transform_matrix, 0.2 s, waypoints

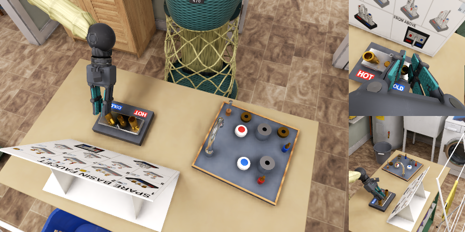R 723 -251 109, 65 -2 -76, -4 -100 -1, 17. Camera 1110 117 834, -47 -14 -87, -17 98 -7
matrix: 0.755 -0.042 0.654 0.723 -0.036 -0.999 -0.023 -0.251 0.654 -0.006 -0.756 0.109; gripper: 0.017

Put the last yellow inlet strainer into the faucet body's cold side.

matrix: 0.752 -0.041 0.658 0.723 -0.029 -0.999 -0.030 -0.251 0.659 0.004 -0.752 0.105; gripper: 0.015
